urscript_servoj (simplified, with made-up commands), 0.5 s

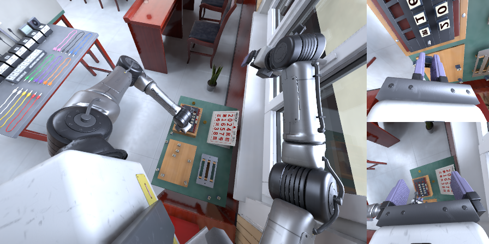R joints 79 -12 -59 57 56 -77 28, 632 206 517, 35 45 -82, 57 -80 -19, 94. L joints 47 57 -95 117 48 -66 -98, 325 266 127, 0 -1 -100, 21 -98 1, 16. Torso joints 511. Base. Head 57 68. Camera 191 48 875, 20 31 -93, 84 -54 0
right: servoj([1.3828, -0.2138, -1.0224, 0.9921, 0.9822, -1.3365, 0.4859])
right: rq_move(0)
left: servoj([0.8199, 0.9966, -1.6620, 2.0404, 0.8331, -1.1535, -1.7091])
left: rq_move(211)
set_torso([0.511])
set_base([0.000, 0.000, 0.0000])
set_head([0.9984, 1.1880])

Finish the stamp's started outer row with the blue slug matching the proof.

right: servoj([1.3840, -0.2142, -1.0217, 0.9917, 0.9832, -1.3379, 0.4858])
left: servoj([0.9450, 0.9664, -1.5441, 1.7150, 1.1220, -1.1517, -1.6835])
left: rq_move(236)
set_base([0.000, 0.000, 0.0001])
